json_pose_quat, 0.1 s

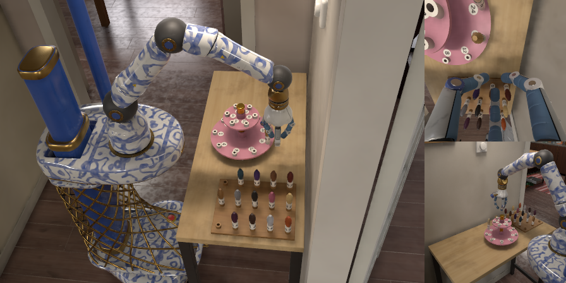R 564 14 971, 0 2 -100, 89 -46 -1, 26, tips 0 -21 146, 18 10 146, -19 11 146. Base. Camera 601 -1028 2070, -16 67 -73, 99 15 -9
{"arm": {"position": [0.564, 0.014, 0.971], "rotation": [0.009, -0.856, -0.517, -0.004], "gripper": 0.026, "thumb": [0.000, -0.021, 0.146], "index": [0.018, 0.010, 0.146], "middle": [-0.019, 0.011, 0.146]}, "base": [0.000, 0.000, 0.000]}

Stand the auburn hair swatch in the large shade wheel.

{"arm": {"position": [0.583, -0.034, 0.969], "rotation": [0.005, -0.842, -0.540, -0.006]}}
